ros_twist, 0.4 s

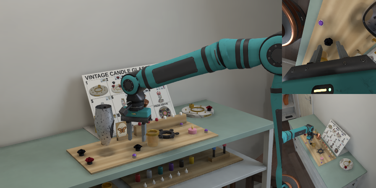R 546 372 863, 0 0 -100, 63 77 0, 46. Camera -759 833 1424, 90 -34 -27, -36 -93 -4

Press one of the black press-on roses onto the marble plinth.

twist: {linear: {x: 0.000, y: -0.002, z: -0.015}, angular: {x: 0.00, y: 0.00, z: 0.00}}
gripper: {position: 0.046}
